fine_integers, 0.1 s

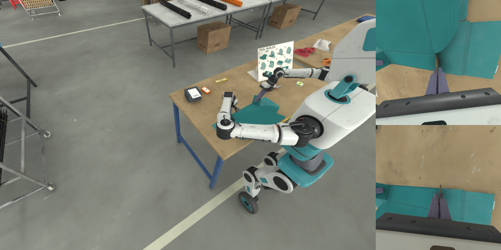R 497 -149 828, 9 35 -93, -13 -92 -36, 2. L 495 151 828, 9 -36 -93, -14 92 -37, 2. Base. Camera -32 857 1721, 53 -33 -78, -53 -85 -1
49656,-14868,82808,-27650,2106,-894,207,49549,15097,82792,-2413,30155,-5747,207,0,0,0

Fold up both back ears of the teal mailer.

50124,-15193,82656,-26471,3135,299,12,50078,15435,82744,-3740,30531,-7476,0,-15,-2,-2
